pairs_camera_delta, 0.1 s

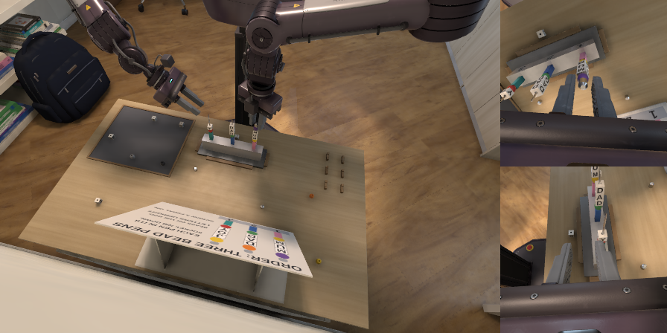R -164 -186 745, 71 49 50, -22 84 -50, 28. L 20 -128 699, -5 50 86, 78 56 -28, 20. Base. Camera 786, 5 -50 -86

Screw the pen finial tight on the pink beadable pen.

R: position x=+0 y=+0 z=+0 | L: position x=+0 y=+0 z=+0 rotation rx=+0.0 ry=+0.1 rz=+0.1 grip=-20 | base forward=+0 left=+0 turn_left=+0.0
